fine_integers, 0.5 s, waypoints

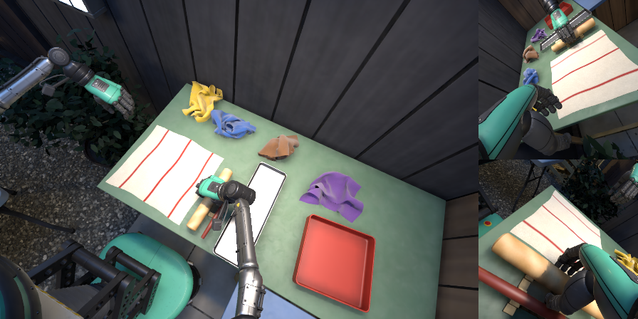R 466 -215 794, 0 0 -100, 4 100 0, 48, tips 15 16 124, 21 78 125, 4 79 125, -12 78 121, -27 81 109. L 567 216 900, -1 0 -100, -16 99 0, 46, tips 15 -16 124, 21 -77 125, 4 -77 125, -12 -78 122, -27 -80 109. Base. Camera 307 -365 1560, 41 15 -90, 45 -89 5
46606,-21481,79428,633,31389,69,4805,1545,1553,12410,2065,7837,12510,385,7881,12456,-1215,7837,12148,-2740,8080,10947,56670,21590,89994,2592,-31245,-22,4608,1509,-1624,12415,2099,-7730,12515,408,-7734,12513,-1242,-7831,12164,-2743,-8041,10897,0,0,0

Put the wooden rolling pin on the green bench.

46859,-21556,79624,817,31425,84,4111,1545,2103,12410,2065,7336,12510,385,7431,12456,-1215,7287,12148,-2740,7630,10947,56662,21587,90002,2592,-31244,-23,4564,1525,-1615,12414,2097,-7736,12513,405,-7782,12486,-1243,-7813,12161,-2734,-8063,10898,0,4,0
